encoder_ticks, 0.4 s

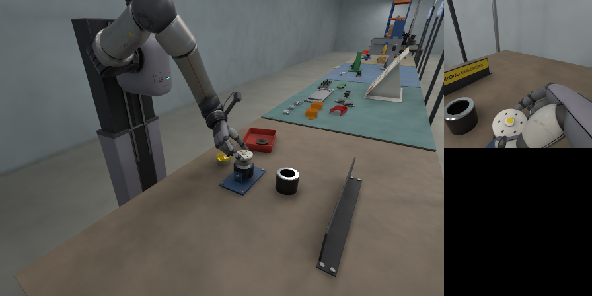R joints 118 14 30 122 49 80 36, 504 -129 83, 74 12 -66, 15 -99 0, 30, tips 12 9 104, 12 63 105, 5 38 52, -9 36 46. Torso joints 756. Base. Camera 734 -656 396, -44 77 -46, 88 48 -2
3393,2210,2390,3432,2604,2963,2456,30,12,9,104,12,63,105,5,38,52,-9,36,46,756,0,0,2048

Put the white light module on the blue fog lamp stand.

3385,2214,2379,3426,2590,2956,2460,14,13,24,103,14,50,103,5,38,53,-8,35,47,756,0,0,2048
